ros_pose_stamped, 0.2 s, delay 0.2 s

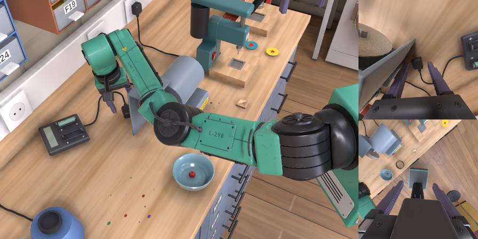R 389 35 413, 0 0 -100, 0 -100 0, 80. L 538 440 65, 9 -19 -98, 10 98 -19, 51. Camera -245 511 866, 64 -19 -75, -29 -96 0
right_pose: {position: {x: 0.3893, y: 0.0351, z: 0.4130}, orientation: {x: 1.000, y: 0.000, z: -0.001, w: 0.001}}
right_gripper: {position: 0.0800}
left_pose: {position: {x: 0.5381, y: 0.4396, z: 0.0651}, orientation: {x: 0.044, y: 0.993, z: -0.096, w: 0.051}}
left_gripper: {position: 0.0512}

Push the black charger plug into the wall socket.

right_pose: {position: {x: 0.3896, y: 0.0351, z: 0.4128}, orientation: {x: 1.000, y: 0.000, z: 0.000, w: 0.000}}
left_pose: {position: {x: 0.5436, y: 0.4304, z: 0.0378}, orientation: {x: 0.060, y: 0.993, z: -0.086, w: 0.052}}
